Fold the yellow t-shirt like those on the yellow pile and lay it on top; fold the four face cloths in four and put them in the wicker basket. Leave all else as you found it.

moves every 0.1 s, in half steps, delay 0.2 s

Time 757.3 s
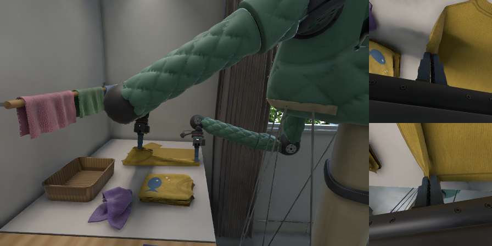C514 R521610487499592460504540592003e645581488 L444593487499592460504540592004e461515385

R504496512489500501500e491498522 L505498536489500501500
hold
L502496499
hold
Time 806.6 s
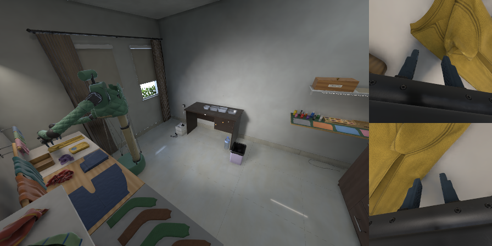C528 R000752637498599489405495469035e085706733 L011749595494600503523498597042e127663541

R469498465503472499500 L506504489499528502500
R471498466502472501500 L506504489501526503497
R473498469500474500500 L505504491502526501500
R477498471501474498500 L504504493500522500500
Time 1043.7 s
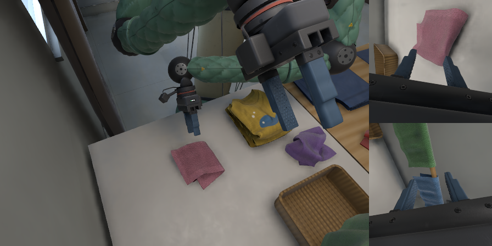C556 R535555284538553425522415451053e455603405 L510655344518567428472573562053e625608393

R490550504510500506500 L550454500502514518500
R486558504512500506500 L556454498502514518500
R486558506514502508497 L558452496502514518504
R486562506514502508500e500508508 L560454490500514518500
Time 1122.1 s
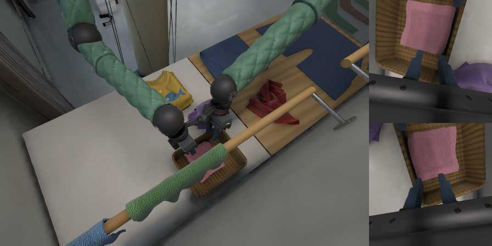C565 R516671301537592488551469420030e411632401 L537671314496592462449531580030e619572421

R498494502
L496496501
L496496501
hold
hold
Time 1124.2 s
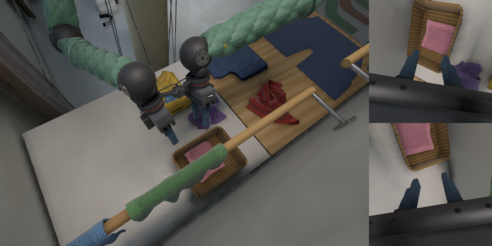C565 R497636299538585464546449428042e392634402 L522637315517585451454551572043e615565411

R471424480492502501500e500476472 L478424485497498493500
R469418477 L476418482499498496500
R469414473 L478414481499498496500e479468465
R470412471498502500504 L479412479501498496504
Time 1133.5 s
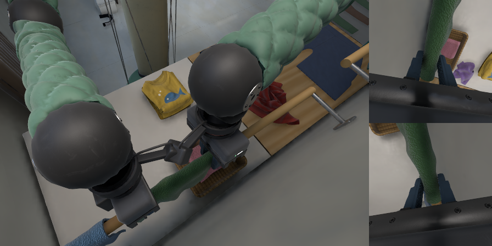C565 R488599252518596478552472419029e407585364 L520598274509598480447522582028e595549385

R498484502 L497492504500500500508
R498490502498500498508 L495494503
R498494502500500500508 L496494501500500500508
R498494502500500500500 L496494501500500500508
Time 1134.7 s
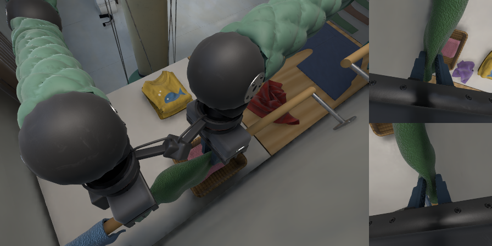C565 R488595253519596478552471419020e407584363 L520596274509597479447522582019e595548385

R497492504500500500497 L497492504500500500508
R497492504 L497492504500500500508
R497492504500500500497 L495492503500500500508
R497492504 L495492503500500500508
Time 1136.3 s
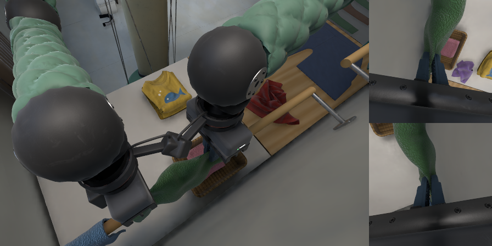C565 R487594253519596478551471419006e407584363 L520594275509597479447522582007e595548385

R495496503
hold
hold
hold
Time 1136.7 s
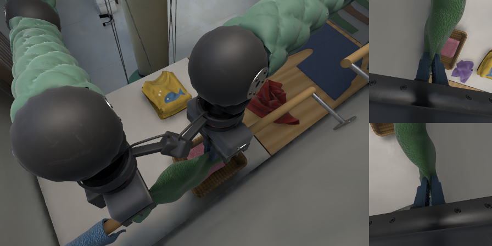C565 R487594253519596478551471419006e407584363 L520594275509597480447522582007e595548385

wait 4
R497496504498500500490 L498496502500500500490
R497494504 L498494502498500498500
R497482506498500500500 L495484505496500497500
R495468509496500497500 L495472507493500495500
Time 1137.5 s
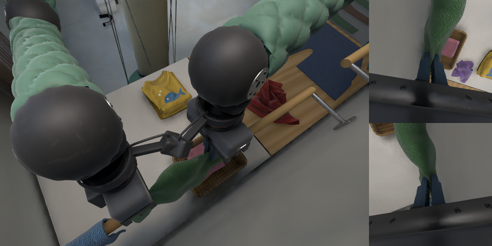C565 R487594253519595477551470419006e406585363 L520594275509597479447522582005e595548385

R494460511493500495500 L495464509491500495500
R492460515493500495500 L492462511489500492500
R492458517493500495500 L490462513489500492500e491486491
R488460516493500495500 L488462514487500492500e495482493
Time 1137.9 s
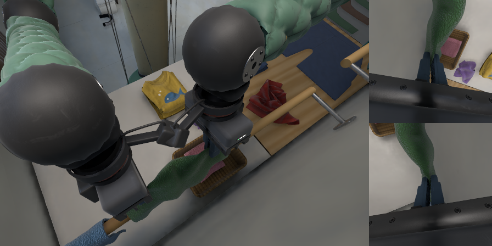C565 R486588254521594474551467421005e405585363 L519589276512596475448528581005e596546385

R485464518491500493500 L487464518487500492500e497488495
R483468520489500492500 L485466520485500490500
R480470525487498492500e486524512 L481468523485500490500
R475470531485498490500 L474470527485500490500
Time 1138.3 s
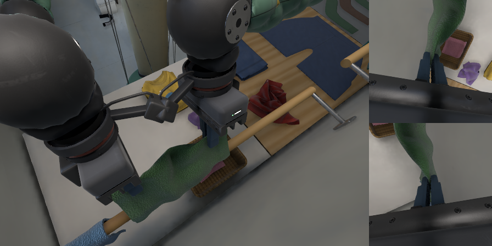C565 R484581258525591468549459423005e400588365 L517581279518592465450539577005e598541386

R469474534485500490500 L469472532485500490500
R462474537483500490500 L464474537483500490500
R462478539483500490500 L462476539483500490500
R462484537485500490500 L460480539483500490500
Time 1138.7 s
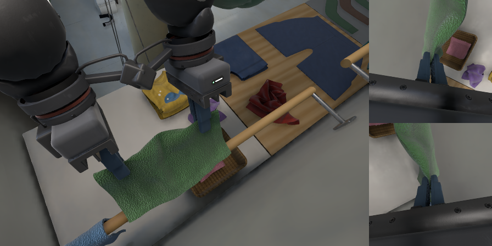C565 R479576263530586459547450427005e395595368 L513577284524587457453549573005e598540386

R465490531489500490500 L463486535485500490500
R468502526493500495500 L468498528491500493500
R471516522 L469512522
R469528520500500500500 L469526522500500500500
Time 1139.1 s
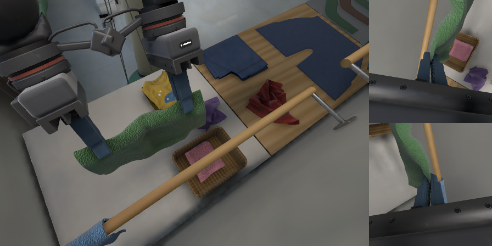C565 R472573270536580452543440433005e386603373 L505574291529580448457560567005e597539385

R467540518504500501500 L467538520502500502500
R467550518 L465548519e478528487
R465560517502500502500 L463558517502500500500e472532484
R466568515502500502500 L466564515502500500500e474536486
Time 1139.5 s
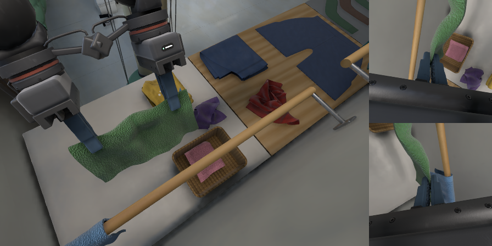C565 R465582274535581452543441432005e378611379 L498582295529581448456559568005e593543383

R468570514504500503500 L468570514504500503500e473542488
R470572510 L470572512e473544490
R475568509502500502500 L473572508502500502500e471544490
R475566507502500502500 L475570507502500502500e471542490
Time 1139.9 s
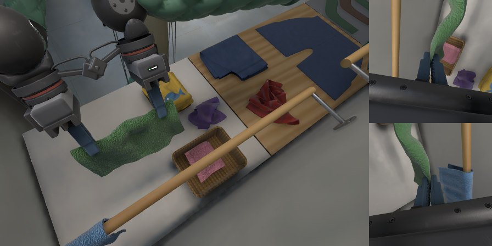C565 R459595276534582454544443431005e374616384 L492595297528582450456557569005e590548381

R477562505504500503500 L475562505504500503500e471538490
R477560503506500503500 L477558505506500503500
R479556503506500503500e500512512 L477556503506500503500
R480556501506500503500e503512510 L478558501506500503500
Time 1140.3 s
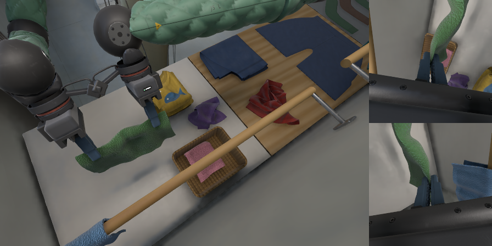C565 R454611277532584456545446429005e369622391 L487611298527584453455554571005e585558380

R480558501506500503500e503508508 L480560501506500503500
R482556501506500503500e499504506 L480556499503500505500
R482558501505500505500e501506506 L482558501503500505500
R484554500505500505500 L482554501506500503500
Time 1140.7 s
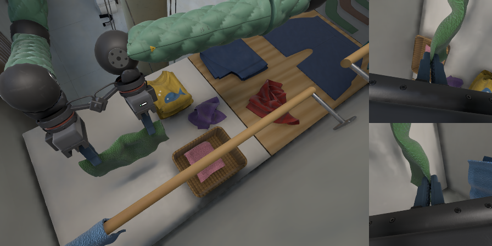C565 R451622277531586459546449427005e368625394 L484622298525586456453551572005e582562380

R484554500506500503500 L484554500506500503500
R484554500506500503500 L486554500505500505500
R486552502506500503500 L488552500505500505500
R490552503505500505500 L490550503e476526497
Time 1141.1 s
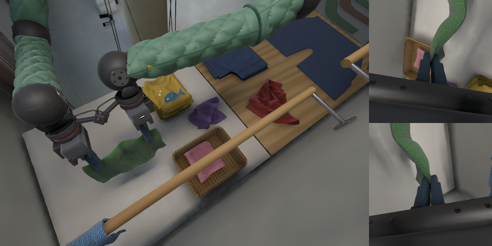C565 R447636276528589463548454425005e366627397 L480636297523588459452547574005e578570380

R492548503 L491550505504502503500e478524497
R493544503504500503500 L493546505506502503500e480524499
R493544505506500503500 L495546507506500503500e480528501
R493542505 L495544505503500505500e482526501
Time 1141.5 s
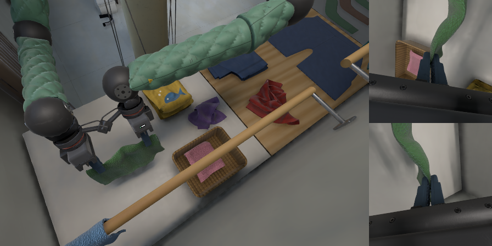C565 R446645276526590465549456424005e366629399 L479645297521590461452544576005e576574380

R493542505504500503500 L497542506503500505500
R495538503504500503500 L499538506504500503500
R495534503504500503500 L499534506504500503500
R495532503504500503500 L499532506504500503500
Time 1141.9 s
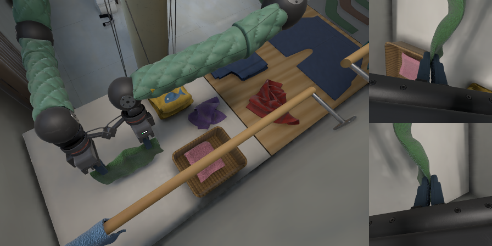C565 R445655277525591468550460423005e366630400 L478655298519591464451540577005e575578381

R495530505 L499530506504500503500
R497526504502500502500 L499526506504500503500
R497514504502500502500 L499514506
hold
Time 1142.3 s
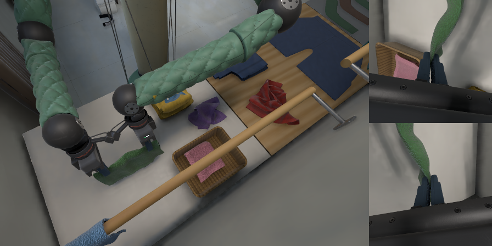C565 R444662277524592470550462422005e366631401 L478662298517593466450538578005e574582382

hold
hold
hold
hold
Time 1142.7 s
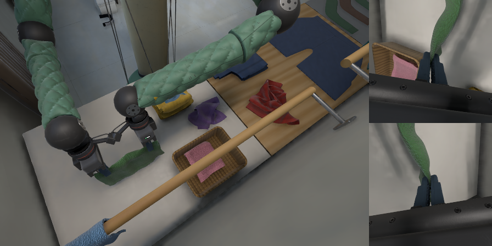C565 R444663277523593470550463422005e367631401 L478664299517593467450537578005e573583383

R500496500
hold
hold
hold
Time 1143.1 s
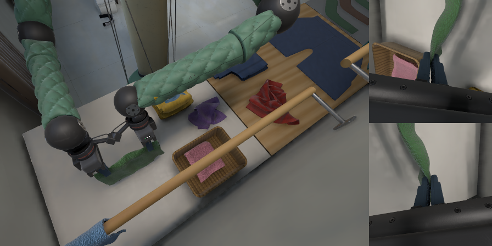C565 R444663277523593470550463422005e367631401 L478664299517593467450537578005e573583383

hold
hold
hold
hold
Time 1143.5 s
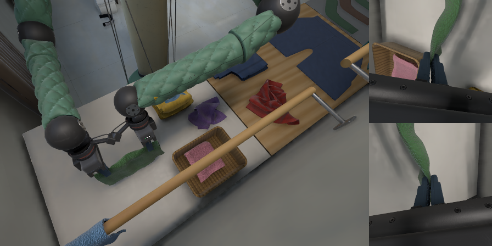C565 R444663277523593470550463422005e367631401 L478664299517593467450537578005e573583383

hold
hold
hold
R497506506498500498500 L497506506498500498500
R494514511496500497500 L495514509
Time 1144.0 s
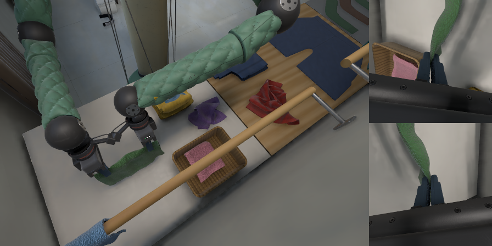C565 R444663277523593470550463422005e367631401 L478664299517593467450537578005e573583383

R492520515496500497500 L490520515496500497500
R492520515494500497500 L490520515494500497500
R490524517495500495500e503516521 L489524519493500495500
R487524518493500495500 L489526521495500495500
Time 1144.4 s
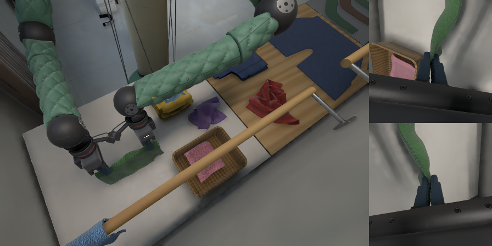C565 R443667279525591468550459423005e365633405 L477668301519591464451541577005e572586383

R487526520493500495500 L487526522495500495500e478516497
R487526522493500495500 L487526522493500495500e476516497
R484526526491500495500 L484526524489500494500
R482526528489500494500 L484526526489500492500
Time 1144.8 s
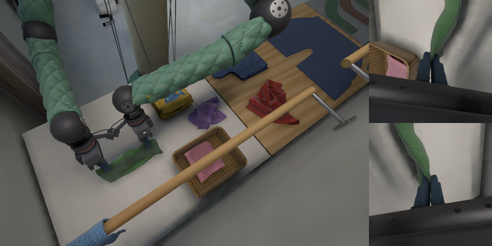C565 R441673282528589464548454425005e363637411 L475673304521589460452545575005e570588384

R482528530489500492500 L482524530489500492500
R481524532487500492500 L479524531487500492500
R479524531487500492500 L481526534487500492500
R479524533487500492500 L479524533487500492500
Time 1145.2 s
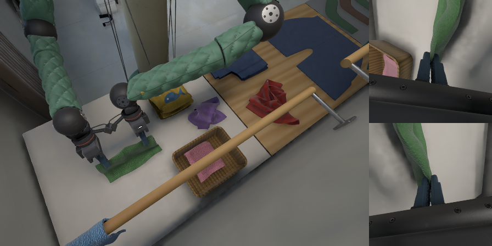C565 R437679288532584456546446429005e356642422 L471679310526584453455554571005e566593385

R481522532487500490500 L479524533487500492500
R481522532487500492500 L481522532487500492500e468522499
R481524534487500492500 L481522532487500492500e468520497
R481522534487500492500 L481522532487500492500
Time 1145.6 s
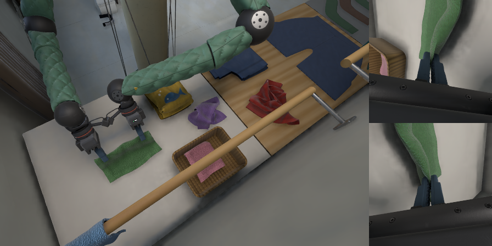C565 R432684294537578449542437434005e351646433 L466685317531578446458562566005e561598386

R481520532489500492500 L481522532489500492500
R482518530489500492500 L483520532489500492500
R484516528491500493500 L484516530489500494500
R486514528491500495500 L484514528491500495500
